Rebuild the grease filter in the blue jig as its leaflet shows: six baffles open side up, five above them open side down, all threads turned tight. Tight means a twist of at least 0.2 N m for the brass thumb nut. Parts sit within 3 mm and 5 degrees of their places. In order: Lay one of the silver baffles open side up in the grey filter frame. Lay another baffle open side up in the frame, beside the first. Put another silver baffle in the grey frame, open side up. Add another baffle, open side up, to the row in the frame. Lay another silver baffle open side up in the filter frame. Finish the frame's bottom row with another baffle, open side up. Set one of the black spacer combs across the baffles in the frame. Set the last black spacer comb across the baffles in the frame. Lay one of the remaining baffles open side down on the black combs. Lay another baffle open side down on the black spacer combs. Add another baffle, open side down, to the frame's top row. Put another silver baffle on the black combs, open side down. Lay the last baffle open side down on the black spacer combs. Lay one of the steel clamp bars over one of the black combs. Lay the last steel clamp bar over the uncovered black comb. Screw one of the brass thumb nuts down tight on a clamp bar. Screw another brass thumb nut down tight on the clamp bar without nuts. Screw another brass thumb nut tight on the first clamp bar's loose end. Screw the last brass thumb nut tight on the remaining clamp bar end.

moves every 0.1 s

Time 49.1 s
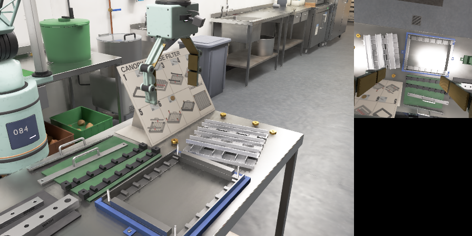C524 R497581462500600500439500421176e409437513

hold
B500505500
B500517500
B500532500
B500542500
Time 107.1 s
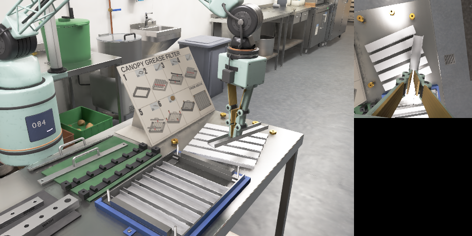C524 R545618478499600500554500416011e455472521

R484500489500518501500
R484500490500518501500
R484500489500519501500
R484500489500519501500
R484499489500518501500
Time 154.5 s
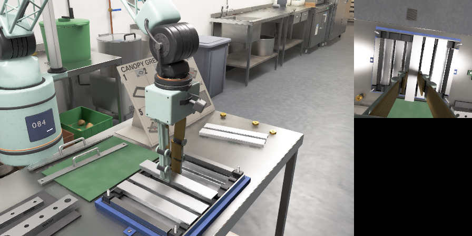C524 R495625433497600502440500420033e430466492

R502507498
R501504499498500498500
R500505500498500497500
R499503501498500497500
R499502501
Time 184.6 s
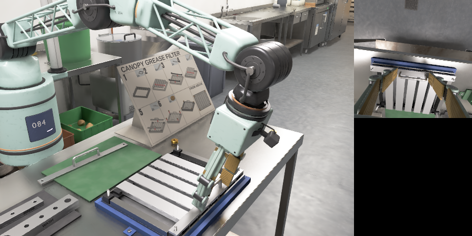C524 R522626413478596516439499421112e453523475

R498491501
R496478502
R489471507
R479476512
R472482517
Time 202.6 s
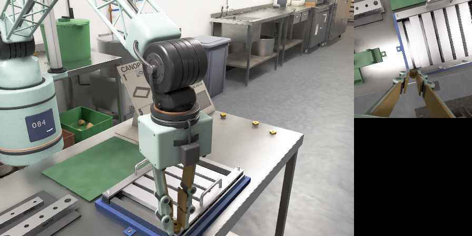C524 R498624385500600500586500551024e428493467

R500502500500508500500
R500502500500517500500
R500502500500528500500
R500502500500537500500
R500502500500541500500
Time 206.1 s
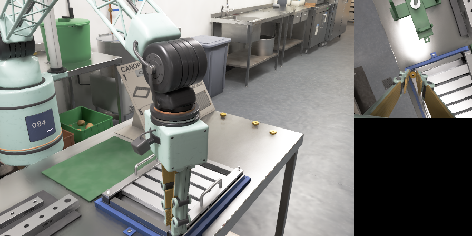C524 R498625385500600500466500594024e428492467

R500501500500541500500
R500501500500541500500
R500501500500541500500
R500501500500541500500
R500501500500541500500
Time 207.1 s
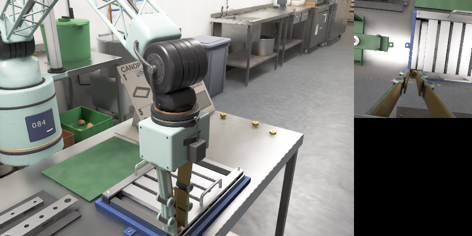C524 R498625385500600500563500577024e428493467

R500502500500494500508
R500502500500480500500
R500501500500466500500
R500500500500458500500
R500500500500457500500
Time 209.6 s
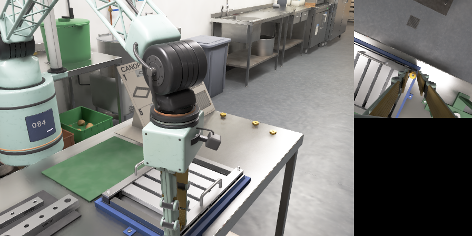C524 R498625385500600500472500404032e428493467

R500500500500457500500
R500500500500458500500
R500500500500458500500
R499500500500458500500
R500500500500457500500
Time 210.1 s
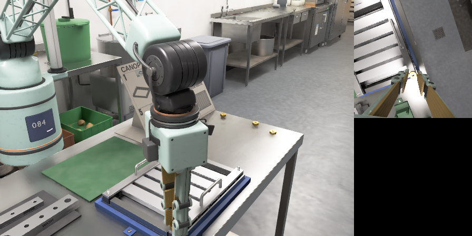C524 R498625385500600500547500412032e428493467

R500500500500457500500
R500500500500458500500
R500500500500458500500
R500500500500457500500
R500500500500457500500
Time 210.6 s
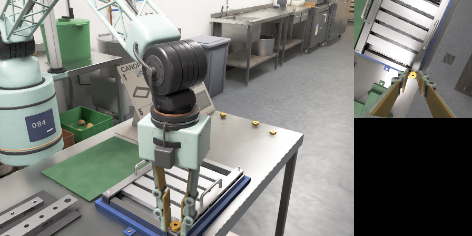C524 R498625385500600500596500471032e428493467

R500500500500458500500
R500500500500458500500
R500500500500462500500
R500500500500478500500
hold
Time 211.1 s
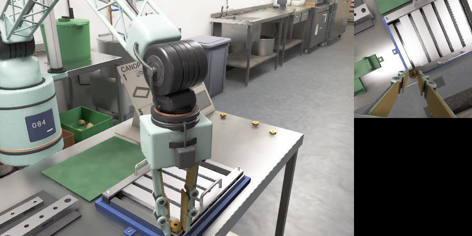C524 R498625385500600500593500536032e428493467

hold
R500500500500502500484
R500500500500505500500
R500500500500519500500
R500500500500534500500
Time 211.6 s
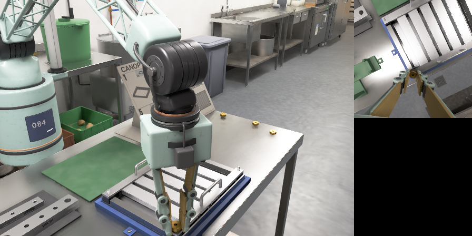C524 R498625385500600500597500525024e428493467

R500500500500542500500
R500500500500543500500
R500500500500543500490
R500500500500542500500
R500500500500542500500
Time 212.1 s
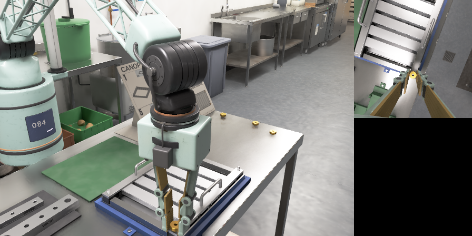C524 R498625385500600500587500450024e428493467

R500500500500543500500
R500500500500543500500
R500500500500543500500
R500500500500542500500
R500500500500542500500
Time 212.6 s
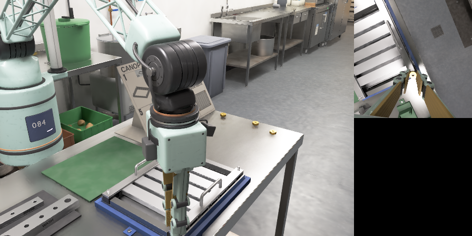C524 R498625385500600500534500406023e428493467

R500500500500542500500
R500500500500543500500
R500500500500543500500
R500500500500543500500
R500500500500542500500
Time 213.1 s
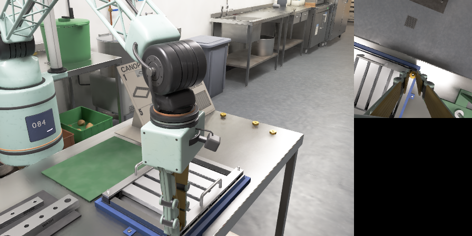C524 R498625385500600500451500413023e428493467

R500500500500542500500
R500500500500543500500
R500500500500543500500
R500500500500543500500
R500500500500543500500
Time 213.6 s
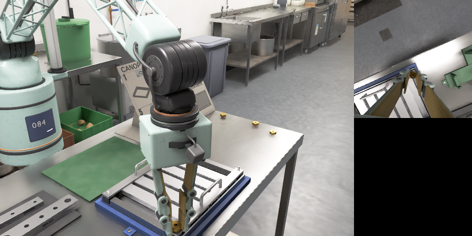C524 R498625385500600500404500472023e428493467

R500500500500542500500
R500499500500542500500
R500499500500543500500
R500499500500543500500
R500499500500542500500
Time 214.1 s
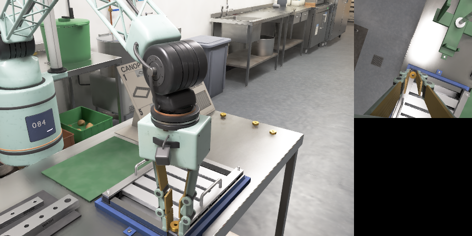C524 R498625385500600500412500548023e428493467

R500499500500542500500
R500499500500543500500
R500499500500543500500
R500499500500543500500
R500499500500542500500
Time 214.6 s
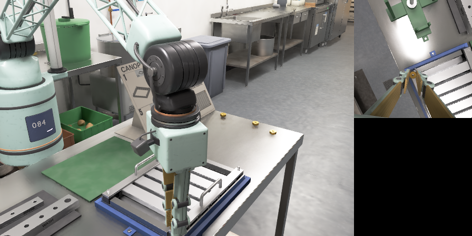C524 R498626385500600500471500596023e428493467

R500499500500542500500
R500499500500543500500
R500499500500543500500
R500499500500542500500
R500499500500537500500
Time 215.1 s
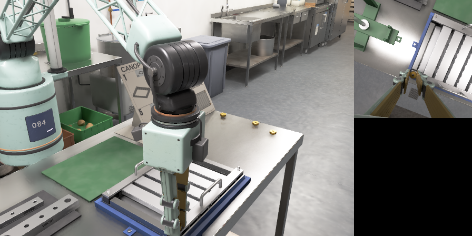C524 R498626385500600500546500589023e429493467

R500499500500522500500
hold
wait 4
R499498500
hold
hold
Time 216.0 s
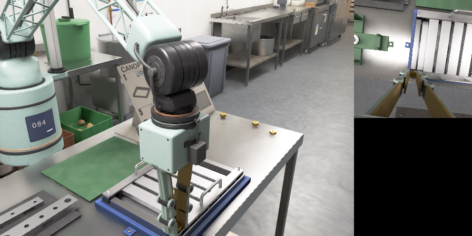C524 R498626385500600500563500578023e428493467

R500498500500499500510
R500498500500496500508
R500498500500481500500
R500501500500466500500
R500501500500458500500
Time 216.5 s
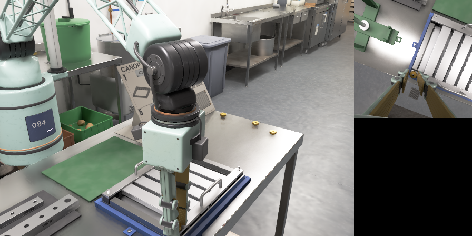C524 R498625384500600500533500594032e428493467

R499500500500457500500
R500500500500458500500
R500500500500458500500
R500500500500457500500
R500500500500457500500
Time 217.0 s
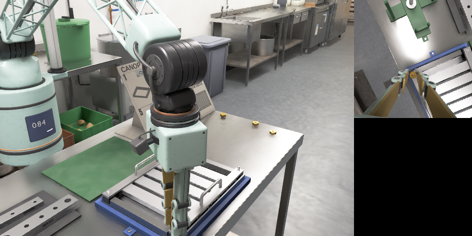C524 R498625385500600500457500590032e428493467

R500500500500458500500
R500500500500458500500
R500500500500457500500
R500500500500457500500
R500500500500458500500
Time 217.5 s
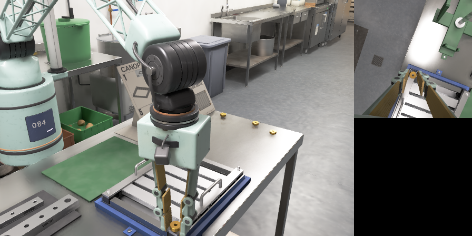C524 R498625385500600500406500534032e428492467

R500500500500458500500
R500500500500458500500
R500500500500458501500
R500499500500457501500
R500500500500457500500
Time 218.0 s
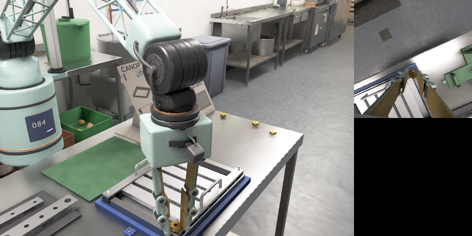C524 R498625385500600500409500458032e428493467

R500501500500457500500
R500500500500458500500
R500500500500458500500
R499500500500458500500
R500500500500457500500
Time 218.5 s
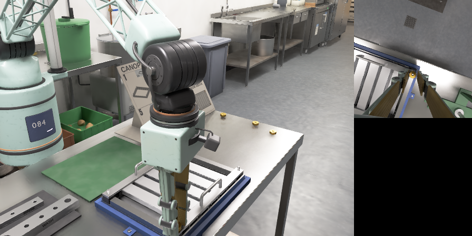C524 R498625384500600500464500407032e428493467

R500500500500457500500
R500500500500458500500
R500500500500458500500
R500500500500457500500
R500500500500457500500
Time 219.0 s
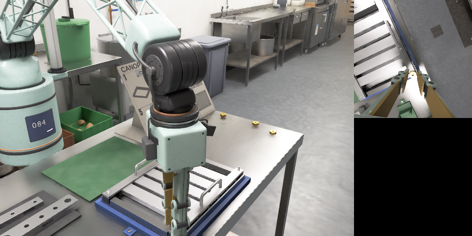C524 R498625385500600500541500409032e428493467

R500500500500458500500
R500500500500458500500
R500500500500458500500
R500500500500457500500
R500500500500457500500
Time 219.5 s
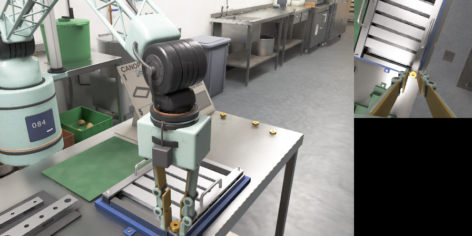C524 R498625384500600500593500464032e428493467

R500500500500458500500
R500500500500458500500
R500500500500457500500
R500500500500462500500
R500500500500478500500
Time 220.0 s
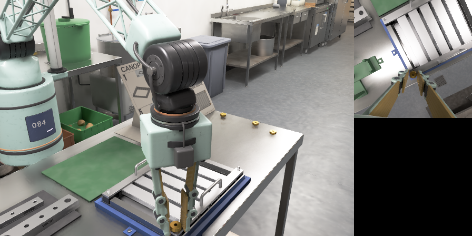C524 R498625385500600500594500535032e428493467

hold
hold
hold
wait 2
R500501500
hold
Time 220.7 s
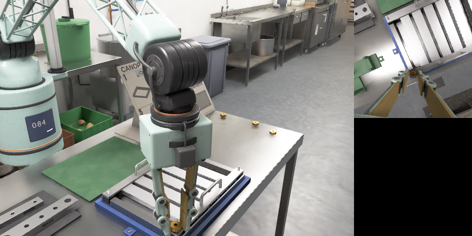C524 R498625384500600500593500536032e428493467

hold
hold
R500500500500501500484
R500500500500505500500
R500500500500519500500
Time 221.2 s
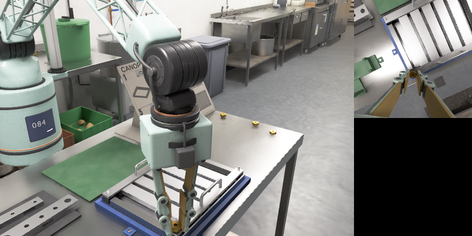C524 R498625385500600500595500530024e428493467

R500500500500534500500
R500500500500541500500
R500500500500543500500
R500500500500543500500
R500500500500543500500
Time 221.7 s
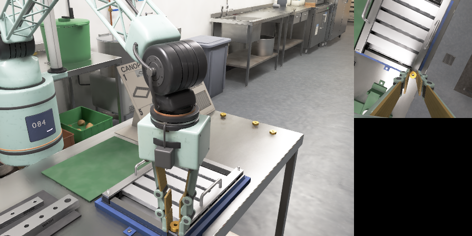C524 R498625385500600500590500457024e428493467

R500500500500542500500
R500500500500542500500
R500500500500542500500
R500500500500543500500
R500500500500543500500
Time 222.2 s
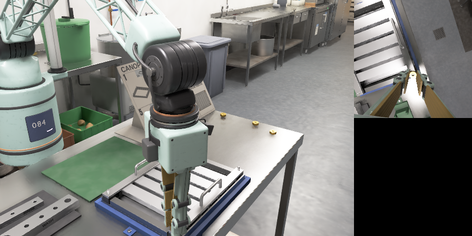C524 R498625385500600500534500406024e428493467

R500500500500543500500
R500500500500542500500
R500500500500542500500
R500500500500543500500
R500499500500543500500
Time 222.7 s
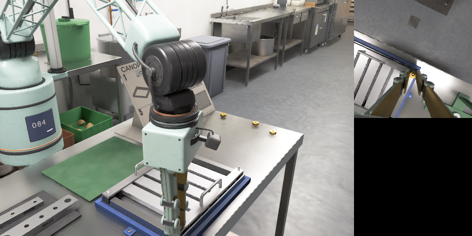C524 R498625385500600500458500409024e428493467

R500499499500542500500
R500499499500542500500
R500499499500543500500
R500499499500543500500
R500499499500543500500
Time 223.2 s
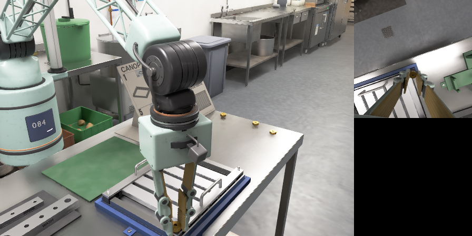C524 R498625385500600500406500465024e428493467

R500499499500543500500
R500499499500542500500
R500499499500542500500
R500499499500543500500
R500499499500543500500
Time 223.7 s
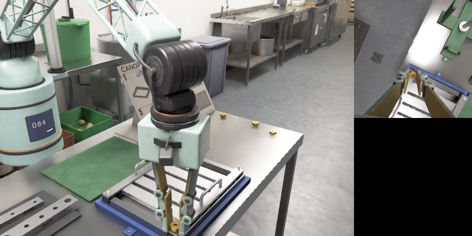C524 R498626385500600500409500541024e428493467

R500499499500542500500
R500499499500542500500
R500499499500543500500
R499499499500543500500
R499499499500543500500
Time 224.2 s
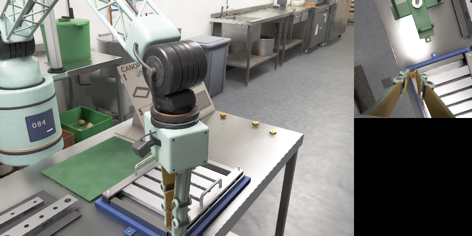C524 R498626385500600500464500593024e428493467

R499499499500542500500
R500499500500542500500
R500499500500543500500
R499499500500543500500
R499499499500543500500
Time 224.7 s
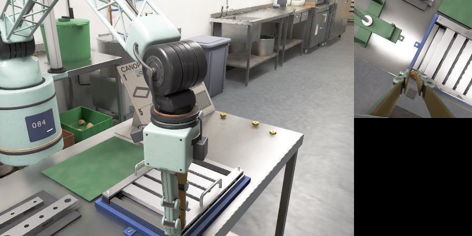C524 R498626385500600500540500592024e428493467

R499499500500537500500
R499499500500522500500
hold
hold
R500499500500498500510
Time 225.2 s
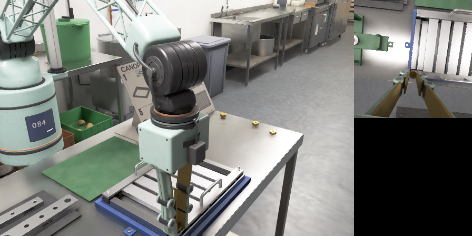C524 R498626385500600500563500577024e428493467

R500499500500494500508
R499499500500481500500
R499499500500466500500
R500500500500458500500
R501500500500457500500
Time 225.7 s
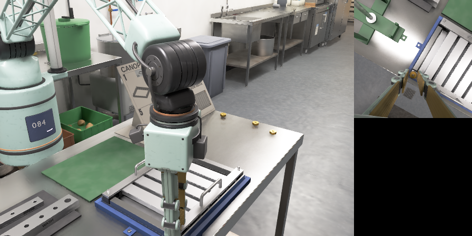C524 R498625384500600500518500598032e428493467

R500500500500457500500
R500500500500457500500
R500500500500457500500
R500500500500458500500
R500500500500458500500
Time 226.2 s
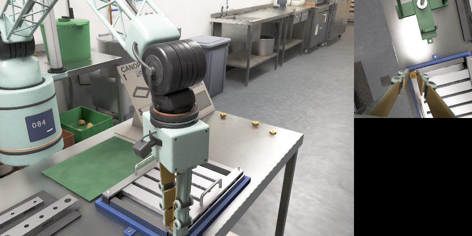C524 R498625385500600500444500583032e428493467

R500500500500458500500
R500500500500457500500
R500500500500457500500
R500500500500458500500
R500500500500458500500
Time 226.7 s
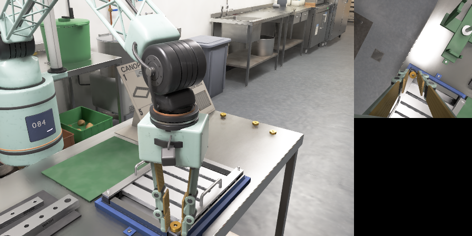C524 R498625385500600500402500520032e428493467

R500500500500457500500
R500500500500457500500
R500500500500458500500
R500500500500458500500
R500501500499458500500
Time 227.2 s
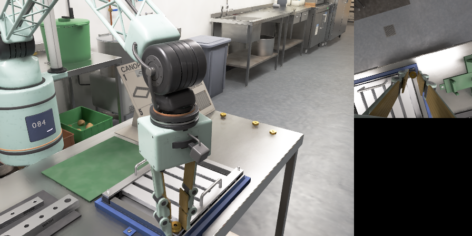C524 R498625384500600500417501445032e428493467

R500500500499457500500
R500500500500457500500
R500500500500458500500
R500501500500458500500
R500499500500457500500
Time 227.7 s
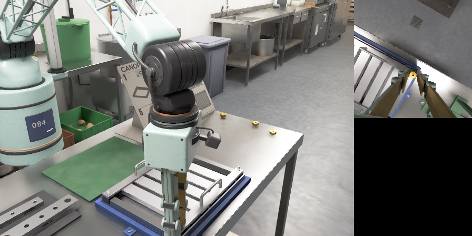C524 R498625385500600500479500402032e428493467

R500500500500457500500
R499500500500458500500
R500500500500458500500
R500500500500457500500
R500500500500457500500
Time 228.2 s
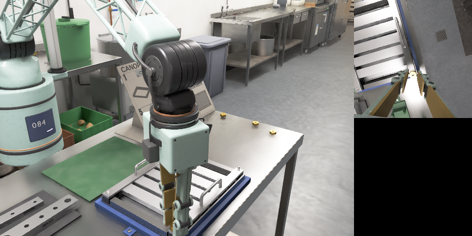C524 R498625385500600500555500416032e428493467

R500500500499458500500
R500500500499458500500
R500500500500457500500
R500500500500457500500
R500500500500458500500
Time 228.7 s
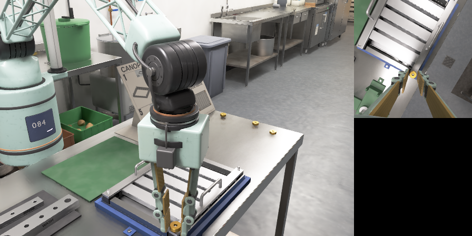C524 R498625385500600500598500479032e428493467

R500500500500458500500
R500500500500458500500
R500500500500463500500
R500500500500478500500
hold
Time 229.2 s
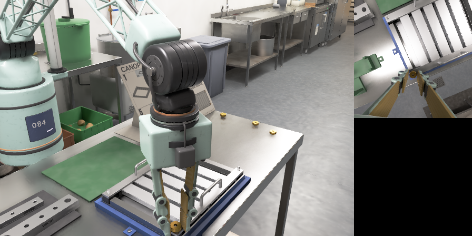C524 R498625384500600500593500536032e428493467

hold
hold
R500500500500501500484
R500500500500505500500
R500500500500519500500
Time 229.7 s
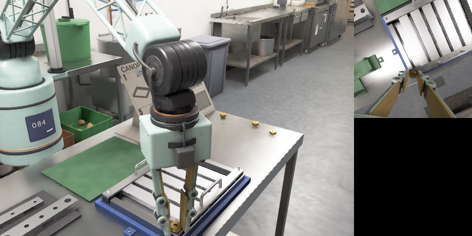C524 R498625384500600500595500531025e428493467

R500500500500534500500
R500500500500542500500
R500500500500543500500
R500500500500543500500
R500500500500543500500
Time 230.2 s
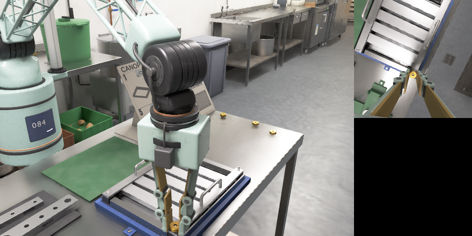C524 R498625384500600500590500457024e428493467

R500500500500542500500
R500500500500542500500
R500500500500543500500
R500500500500543500500
R500500500500542500500
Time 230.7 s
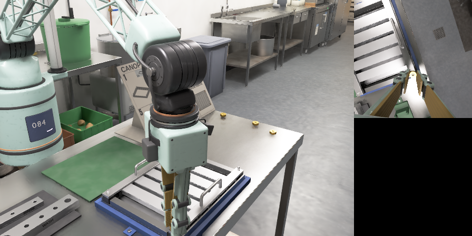C524 R498625385500600500534500406024e428493467

R500499500500542500500
R500499500500543500500
R500499500500543500500
R501499500500543500500
R501499500500542500500
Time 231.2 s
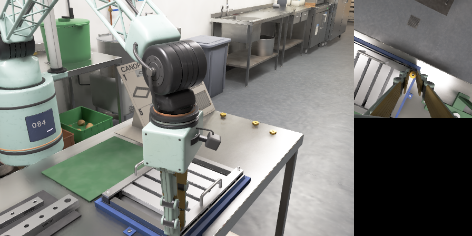C524 R498625385500600500458500409024e428493467

R500499499500542500500
R500499499500543500500
R500499499500543500500
R500499499500542500500
R500499499499542500500
